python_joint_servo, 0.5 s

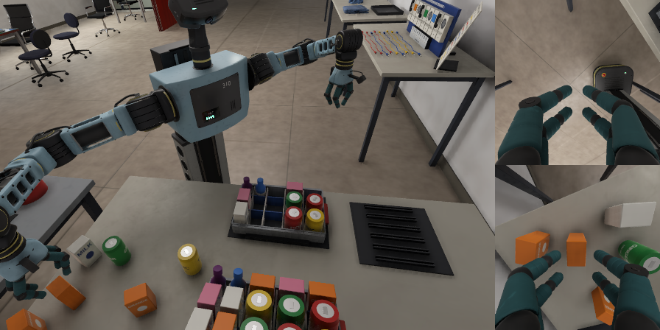R joints 113 113 -102 90 82 -99 -133, 264 -640 127, 0 1 -100, -35 94 1, 45, tips 19 -31 131, 19 31 131, -19 31 131, -19 -30 131. L joints 129 97 -105 123 -80 112 -67, 332 401 230, 0 0 -100, -10 -100 0, 14, tips 18 15 131, 19 -15 131, -19 -16 131, -19 15 131. Torso joints 673. Base. Camera 810 -420 703, -60 45 -66, 64 76 -6
right.servo_j([1.968, 1.976, -1.776, 1.572, 1.430, -1.734, -2.326])
right.gripper.move(0.045)
right.move_thumb(0.019, -0.031, 0.131)
right.move_index(0.019, 0.031, 0.131)
right.move_middle(-0.019, 0.031, 0.131)
right.move_ring(-0.019, -0.030, 0.131)
left.servo_j([2.247, 1.685, -1.835, 2.143, -1.403, 1.953, -1.168])
left.gripper.move(0.014)
left.move_thumb(0.018, 0.015, 0.131)
left.move_index(0.019, -0.015, 0.131)
left.move_middle(-0.019, -0.016, 0.131)
left.move_ring(-0.019, 0.015, 0.131)
torso.move(0.673)
base.move(0.000, 0.000, 0.000)

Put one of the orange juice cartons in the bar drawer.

right.servo_j([1.963, 1.979, -1.778, 1.571, 1.418, -1.718, -2.316])
right.move_ring(-0.019, -0.031, 0.131)
left.move_middle(-0.019, -0.015, 0.131)
